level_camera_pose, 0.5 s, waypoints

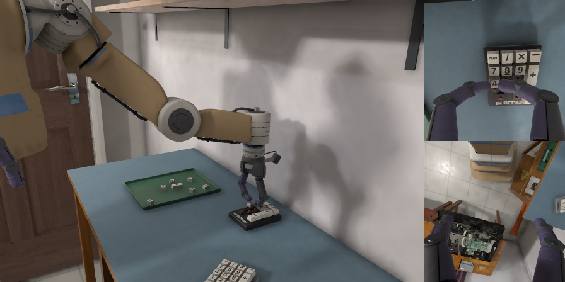R -291 178 355, 0 100 0, 72 0 69, 126, tips 0 -74 146, 0 74 147. L 112 483 911, 0 100 0, 48 1 -88, 9, tips 0 13 130, 0 -12 130. Base. Camera 514, 0 31 95, 100 0 0
R427545339500600500572500569126t500500500i500500500 L528621478500600500548501412009t500500500i500500500 B500500500

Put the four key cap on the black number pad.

L528621478500600500549501413018t500504500i500496500 B500500499
